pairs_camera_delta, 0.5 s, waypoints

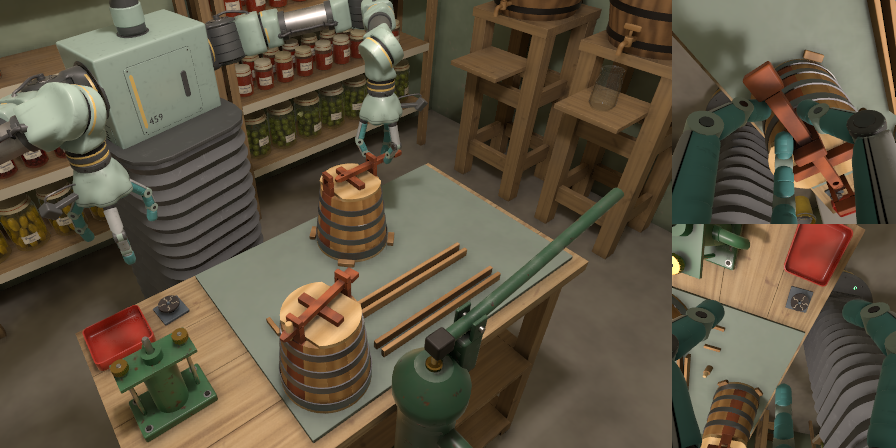R -373 18 877, 4 76 65, -45 -56 69, 109, tips 0 -63 147, 54 31 147, -55 31 147. L 105 -162 1171, 5 82 57, 58 44 -68, 27, tips 0 21 147, 19 -11 147, -19 -11 147. Base. Camera 856, -4 -76 -65

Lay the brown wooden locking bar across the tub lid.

R: position x=+0 y=+0 z=+0 grip=+1 thumb thumb_x=+0 thumb_y=+0 thumb_z=+0 index index_x=+0 index_y=+0 index_z=+0 middle middle_x=+0 middle_y=+0 middle_z=+0 | L: position x=+9 y=-17 z=-8 rotation rx=+2.1 ry=+6.5 rz=+4.7 grip=+13 thumb thumb_x=+0 thumb_y=+9 thumb_z=+0 index index_x=+7 index_y=-4 index_z=+0 middle middle_x=-7 middle_y=-4 middle_z=+0 | base forward=+0 left=+0 turn_left=+0.0
